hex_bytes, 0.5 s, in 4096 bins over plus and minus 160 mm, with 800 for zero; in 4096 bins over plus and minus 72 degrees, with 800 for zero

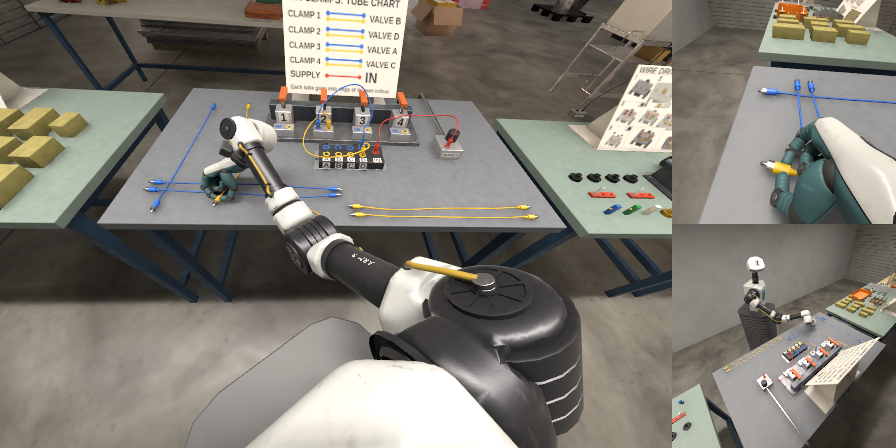R -303 505 422, -13 86 -49, -96 1 27, 1, tips 18 35 106, 19 57 108, 6 44 65, -10 41 58, -21 41 52. Base. Camera 503, 5 82 58, 100 -6 0

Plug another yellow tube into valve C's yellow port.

8269063AB72B7427FAFFA7EF7818517F086885D8008127E27F48097EE7FC80E7E4800800800
